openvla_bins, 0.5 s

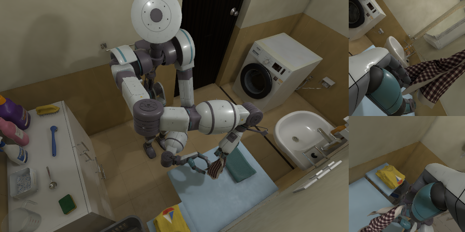R 244 193 907, -8 58 81, -72 53 -45, 0, tips 21 50 153, 32 63 155, 6 60 154. L 197 327 1120, 76 59 -29, -65 60 -48, 38, tips 21 -29 153, 30 -87 154, 6 -87 155. Base. Camera 2055, 6 -57 -82

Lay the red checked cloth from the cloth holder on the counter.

128 128 128 128 128 128 0 128 128 128 128 128 128 128 128 128 135 130 127 128 125 124 81 128 128 128 128 128 128 128 128 128 128 128 128
